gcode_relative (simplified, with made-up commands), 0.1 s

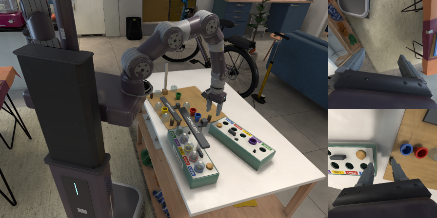R 317 -532 113, -2 -6 -100, 51 86 -6, 49. L 337 462 295, 0 0 -100, 0 100 0, 94. Base. Camera -691 -436 803, 80 14 -58, 22 -97 6

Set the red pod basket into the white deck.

T1 G91 G1 X14.6 Y22.7 Z-0.7 A1.1 B-0.2 C7.2 S49.1
